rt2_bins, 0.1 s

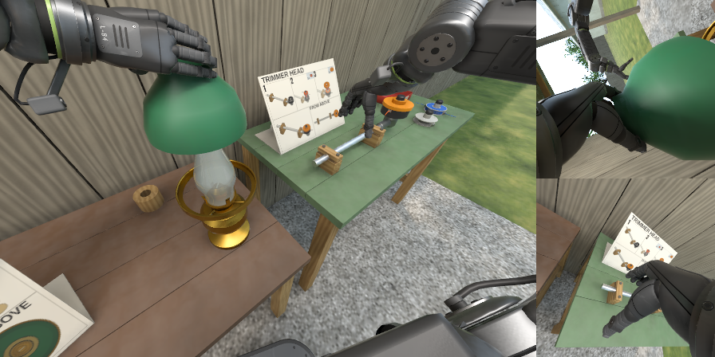R 469 -329 1061, 0 0 -100, 100 0 0, 81, tips 13 -10 103, 18 89 104, 3 90 105, -11 90 102, -24 88 86. L 498 8 1191, 82 -39 -43, 43 90 0, 79, tips 13 4 105, 18 -87 104, 4 -87 105, -10 -79 102, -23 -80 90. Base. Camera 131 -24 1286, 68 -20 -70, -28 -96 0

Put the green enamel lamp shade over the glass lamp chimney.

0 128 128 128 128 128 128 0 128 128 128 128 128 128 128 128 128 128 128 128 128 128 128 128 128 109 128 128 126 53 128 128 128 128 128 128 128 128 128 128 128 128 128 128 128 128 128 128
